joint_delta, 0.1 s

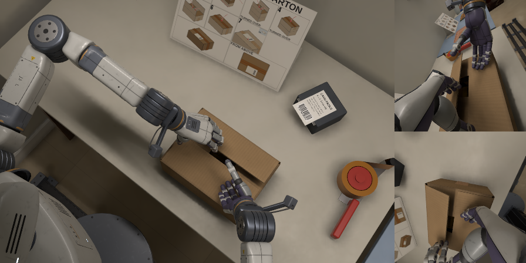R joints 91 66 -89 115 -74 56 -29, 522 -153 182, 31 91 -26, -4 -26 -96, 96, tips 15 -12 123, 21 106 124, 4 106 125, -13 107 122, -28 104 102. L joints 98 29 -92 108 76 -57 35, 511 -29 169, 1 0 -100, -64 77 -1, 87, tips 15 4 124, 21 -97 126, 3 -99 125, -13 -98 121, -28 -98 105. Torso joints 621. Base. Camera 273 -303 1317, 22 25 -94, 76 -65 0

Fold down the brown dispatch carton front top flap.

R493502497500503495496500t500500500i500501500m496517495r500500500l500500500 L473499487508480515499498t500500501i500500500m503506501r500500500l500500500 B500500500
